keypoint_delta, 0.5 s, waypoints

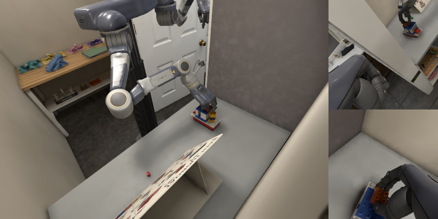R 149 535 572, 14 98 13, 68 0 -73, 26, tips 15 24 124, 24 65 125, 6 65 125, -10 43 56, -22 42 51. L 203 302 1046, 0 100 0, -33 0 95, 0, tips 21 -44 80, 17 -48 125, 6 -43 75, -10 -41 66, -23 -38 59. Base. Camera 651, -9 67 73, 99 13 0

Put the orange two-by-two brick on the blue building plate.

R500501501490500510509501489t500493500i499510500m499510500r500498504l500498504 L499500501501499499501499499t501499500i500500500m500500500r500500500l500500500 B500500500
